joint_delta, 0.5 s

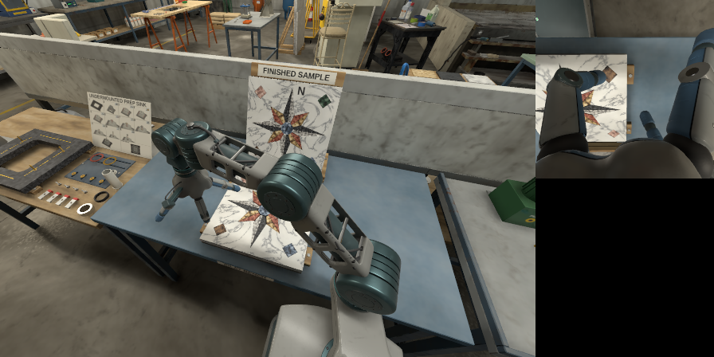R joints -10 -69 41 55 1 84 33, 320 507 153, 0 1 -100, 71 71 1, 89, tips 0 -54 158, 123 0 139, 0 54 157, -124 0 138. Torso joints 561. Base. Camera 16 187 693, 65 21 -73, 30 -95 0

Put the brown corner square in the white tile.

R412594546422507533486501t500500500i500500499m500501500r501500500 B500500500
